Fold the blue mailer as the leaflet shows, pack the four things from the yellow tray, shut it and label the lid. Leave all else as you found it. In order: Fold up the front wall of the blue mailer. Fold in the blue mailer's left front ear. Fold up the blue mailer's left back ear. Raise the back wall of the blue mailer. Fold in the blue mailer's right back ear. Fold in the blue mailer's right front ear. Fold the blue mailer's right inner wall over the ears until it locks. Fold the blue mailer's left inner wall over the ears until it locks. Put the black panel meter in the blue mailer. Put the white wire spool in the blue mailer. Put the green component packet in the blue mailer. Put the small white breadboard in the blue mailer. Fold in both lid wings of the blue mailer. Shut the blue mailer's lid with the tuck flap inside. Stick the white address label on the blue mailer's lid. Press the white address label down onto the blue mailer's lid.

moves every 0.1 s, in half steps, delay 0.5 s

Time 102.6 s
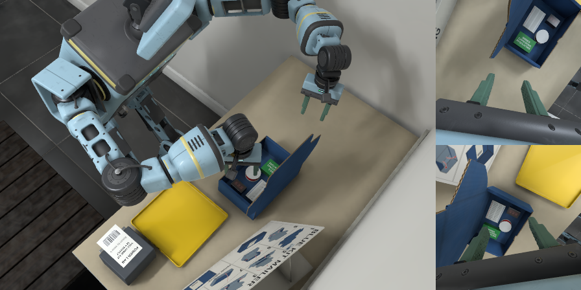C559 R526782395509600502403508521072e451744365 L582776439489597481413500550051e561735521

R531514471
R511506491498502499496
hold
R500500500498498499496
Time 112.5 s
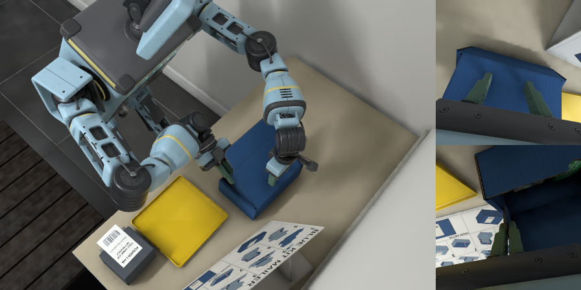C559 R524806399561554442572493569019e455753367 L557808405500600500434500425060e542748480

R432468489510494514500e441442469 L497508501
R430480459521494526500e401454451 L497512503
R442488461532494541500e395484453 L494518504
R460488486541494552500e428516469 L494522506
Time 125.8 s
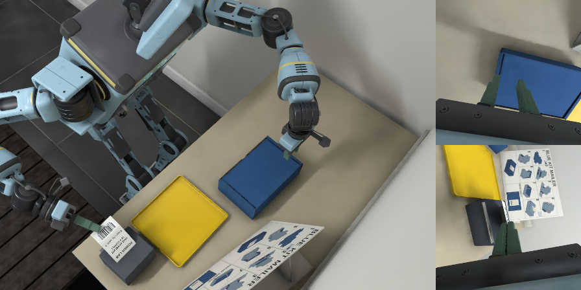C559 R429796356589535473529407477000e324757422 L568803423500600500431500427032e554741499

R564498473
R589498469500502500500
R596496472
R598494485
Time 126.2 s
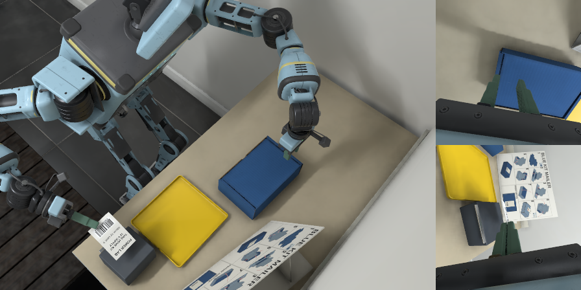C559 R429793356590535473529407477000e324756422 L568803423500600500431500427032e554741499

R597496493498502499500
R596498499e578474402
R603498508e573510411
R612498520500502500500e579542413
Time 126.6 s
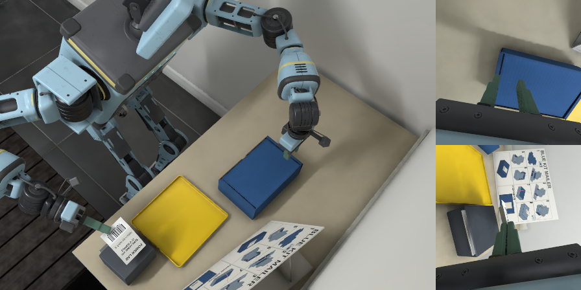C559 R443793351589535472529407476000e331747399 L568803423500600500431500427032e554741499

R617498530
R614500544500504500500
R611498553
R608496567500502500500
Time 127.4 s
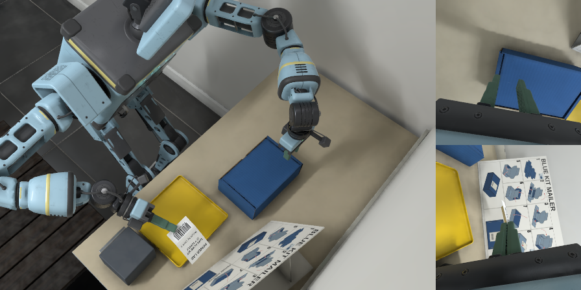C559 R488792358588535469528407476000e367763362 L568803423500600500431500427032e554741499

R555496606e632564533
R541496597501504498500e616548538
R528498586
R527498575
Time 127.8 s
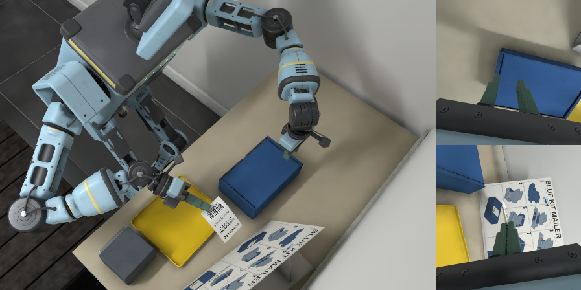C559 R511791376588535468528407475000e399788359 L568803423500600500431500427032e554741499

R552498563500502500500
R580500551
R577514541
R556526528500502500500
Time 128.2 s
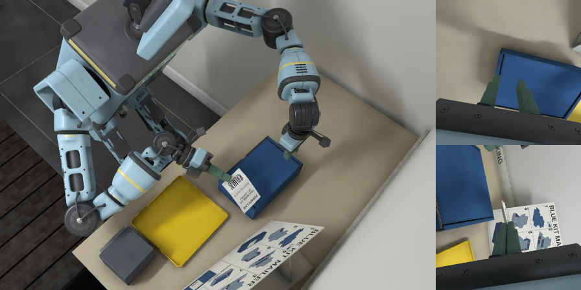C559 R522790398588535467527407475000e425800367 L568803423500600500431500427032e554741499

R527520514
R507506504
hold
hold
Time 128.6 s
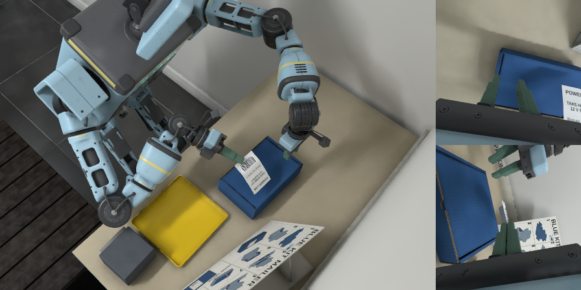C559 R536791412587535465527407475000e443803377 L568803423500600500431500427032e554741499

Re501488492
Re506468477
Re509450467
R501500498e512440466
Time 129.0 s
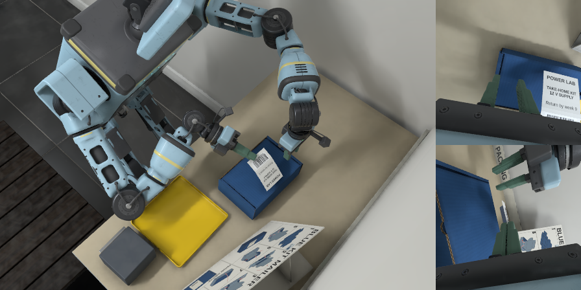C559 R539793414587535465527407474000e445804379 L568803423500600500431500427032e554741499

R502498501e513438469
Re514438473
Re512436477
Re512434479
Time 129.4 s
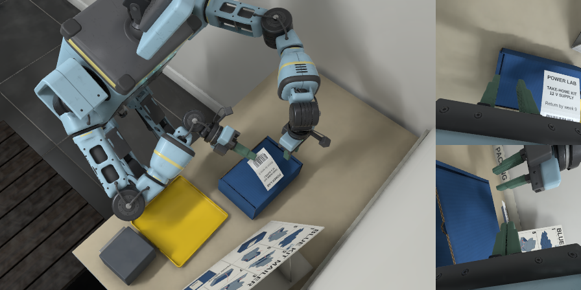C559 R539794414587535465527407474000e446798375 L568803423500600500431500427032e554741499

Re512436483
R500500500e513440487
Re507462492
hold
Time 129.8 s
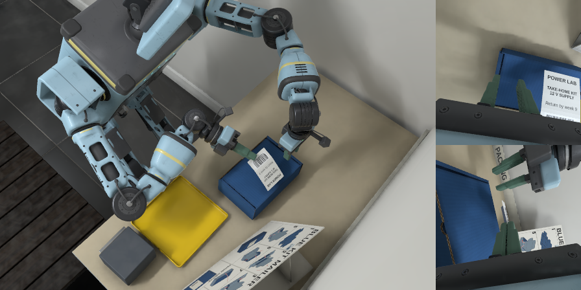C559 R539793414587535465527407474000e449785370 L568803423500600500431500427032e554741499

R500500500
hold
hold
R492520499500498500500 L491502490
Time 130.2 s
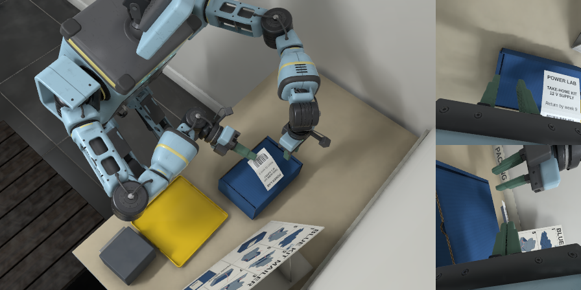C559 R539793414587535465527407474000e452773367 L568803423500600500431500427032e554741499

R483540500500496500500 L478502478
R482548504 L458508456
R485544507 L444512441
R488544511e497522503 L438520434
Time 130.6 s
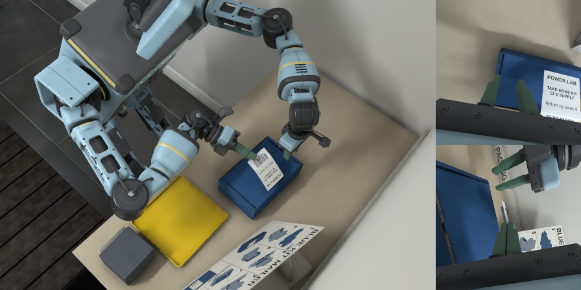C559 R539793414587535465527407474000e452773367 L568803423500600500431500427032e554741499

R490540509 L441524437
R490534509 L454528450e463516453
R491526507 L467530466e472514469
R494516506 L484530484e486514480
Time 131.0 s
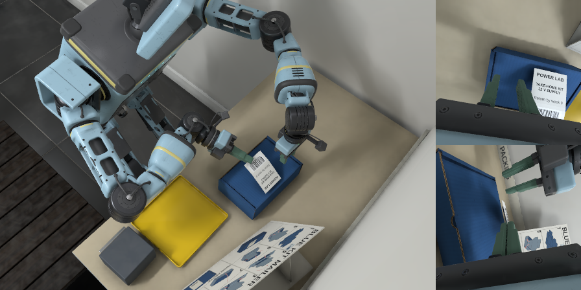C559 R536801415587535466528407475000e449779367 L562804416500600500431500428032e550743491

R499510504 L496530494
L500528500
R500500500500498500513 L500522500
L502512501
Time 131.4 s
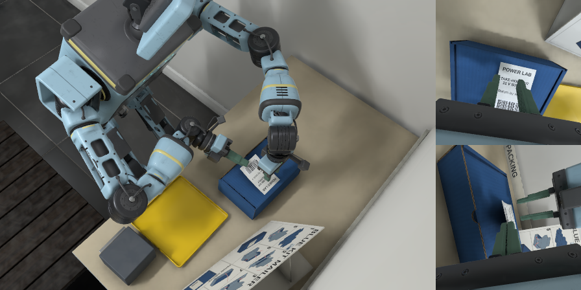C559 R534809416587535466528407475000e448783368 L551809405500600500431500427032e542747480

hold
hold
R500502500
R494500506
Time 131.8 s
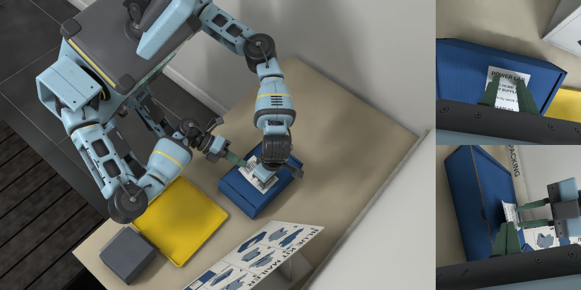C559 R534811417587535466528407475000e448783368 L549815403500600500431500427031e541750479

R484496516 L502506501
R474492525 L499496502
R464488526501500503527 L493484508
R451476494500492513500e472470471 L474484525
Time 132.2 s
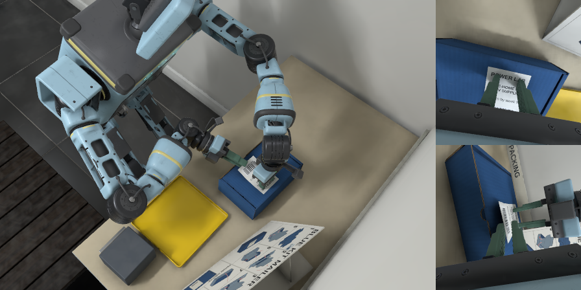C559 R533811417588535467528407475013e448783368 L549815403499600500431499427031e542750479

R444466453498484523538e430432438 L456496542
R459462429498480529500 L466512533
R475464419500480530500 L488522511500500500500
R476466409502482526500 L500518500
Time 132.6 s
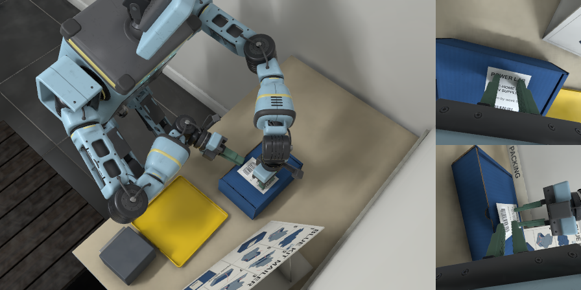C559 R528809422587536467528408475022e449785369 L549814404500600500431500427032e542749480

R466468404501484522500
R448470406500486519500e372434479 L499494502
R437472413500486519500e374444492 L493484508
R429472423499486521500 L474484525
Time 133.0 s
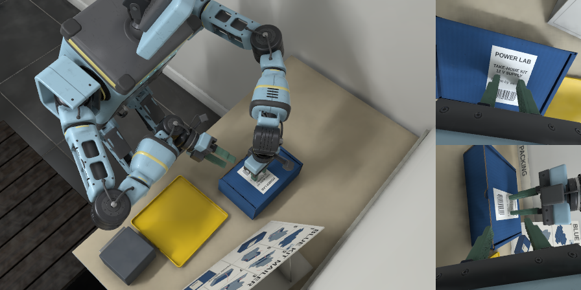C559 R519802409582552478549415481060e431769356 L542815410500600500431500427031e547747486

R430472433500488519500 L456496542e517478529
R456482462500492513500 L468512531
R485496488 L488522511
L499522502
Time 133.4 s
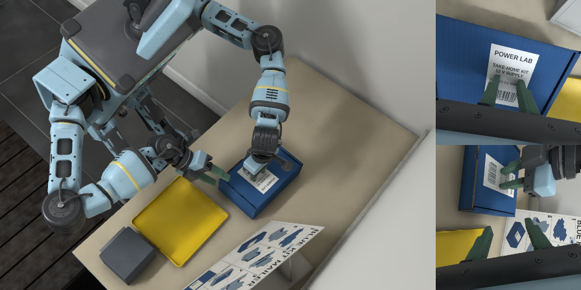C559 R509795389576564487563423487060e404755351 L542814411500600500431500427032e547746486

hold
hold
R501502498
hold
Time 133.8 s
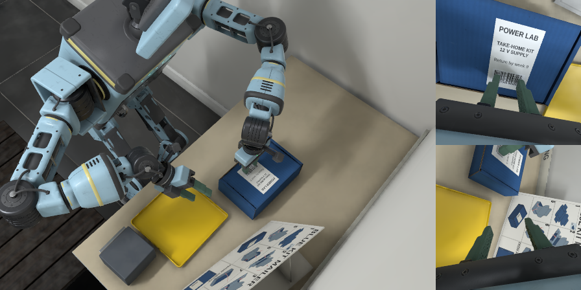C559 R499791380571570491570429491060e390751353 L535815417501600500431500427032e550744490

hold
L501488498
L504466501500500500529
L516436514
Re498500499 L532420530e514454539
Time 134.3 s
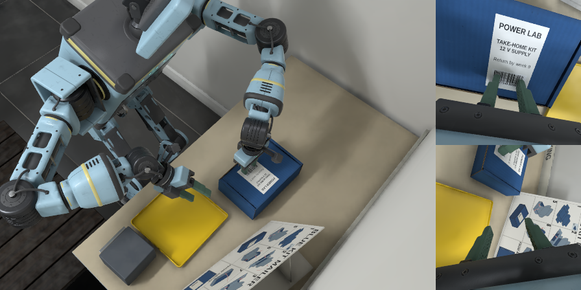C559 R499792380570571491570429491060e390752353 L535816417500600500431500427031e550744491

L551432547e522460554
L566454561e528478565
L576472567502500501500e528486571
L580476568
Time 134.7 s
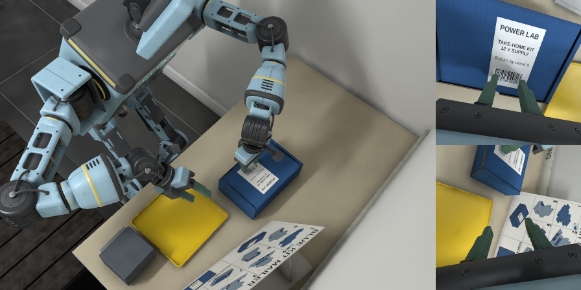C559 R499792379570571491570429491060e390752353 L537809418500600500431500428051e551741493

L580480568
L578480567
R500500500 L578480567e514496564
L573480563e510494558
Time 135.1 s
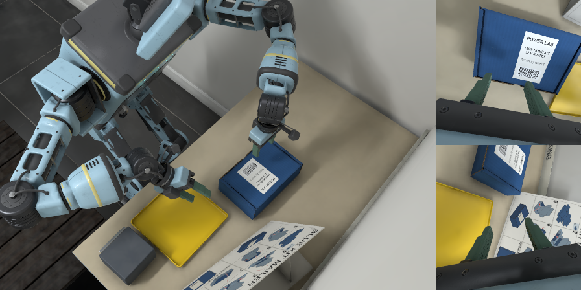C559 R499792380570571491570429491060e390752353 L550797429500600499431500427060e556735506

L545488541
L516496514
hold
hold
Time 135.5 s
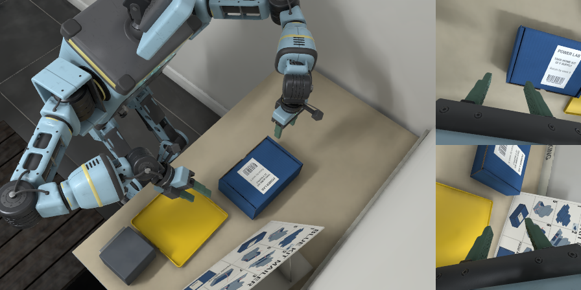C559 R499792380570571491570429491060e390752353 L567793444500600500431500428060e560734521

hold
hold
hold
hold
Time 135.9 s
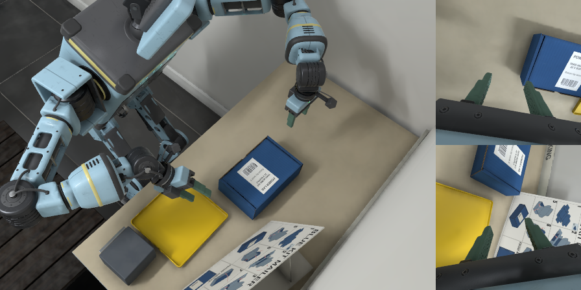C559 R499792380570571491570429491060e390752353 L573791449500600500431500428060e561734526

hold
hold
hold
hold
